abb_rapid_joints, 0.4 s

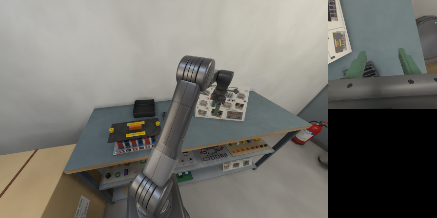R joints 45 44 57 0 80 62, 440 -480 218, 0 0 -100, -95 30 0, 60. Torso joints 530. Base. Head -11 38. Camera -84 -19 684, 77 -15 -62, -19 -98 0
MoveAbsJ [45.4,43.7,56.5,-0.3,79.6,62.1], vmax, fine, tool0;
g_MoveTo 60.4;
Set_torso [529.6];
Set_base [0.0,0.0,0.0];
Set_head [-11.0,37.9];

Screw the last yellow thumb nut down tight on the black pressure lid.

Stop;
